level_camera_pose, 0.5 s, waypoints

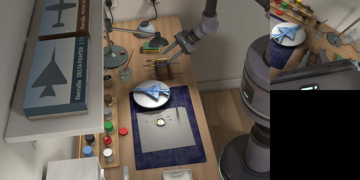R 49 1151 1304, -74 68 0, -45 -50 74, 35. Camera 1277, -7 72 69, 100 10 0
R512788576426568500455450574035

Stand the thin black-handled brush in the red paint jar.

R525793571427568496486491599035
